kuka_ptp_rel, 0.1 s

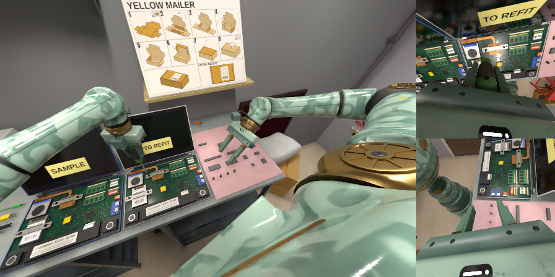R joints 59 88 -77 116 -71 65 80, 333 -295 164, 0 71 -71, 100 -1 0, 49. L joints 86 2 -84 64 117 -113 60, 519 -16 182, -1 1 -100, -62 -78 0, 33. Torso joints 398. Base. Head -36 46. Camera 112 -47 586, 56 -41 -72, -59 -81 0

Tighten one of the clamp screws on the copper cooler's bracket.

L: PTP_REL {A1 1.02, A2 -0.07, A3 -1.80, A4 -0.27, A5 0.98, A6 1.61, A7 11.54}
L: GRIP(23.4)
